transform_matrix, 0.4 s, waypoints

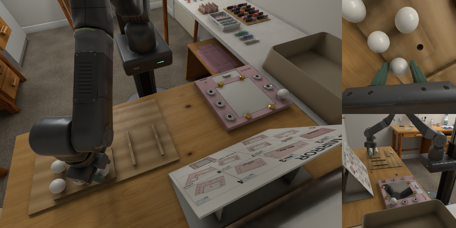R 632 -292 52, 0 0 -100, -86 52 0, 48. Base. Camera 858 -136 553, -56 19 -81, 36 93 -3
matrix: -0.516 -0.857 -0.003 0.632 -0.857 0.516 0.003 -0.292 -0.001 0.004 -1.000 0.052; gripper: 0.048
base: 0.000 0.000 0.000

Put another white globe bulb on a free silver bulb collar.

matrix: -0.516 -0.857 -0.003 0.632 -0.857 0.516 0.002 -0.292 -0.001 0.004 -1.000 0.052; gripper: 0.042
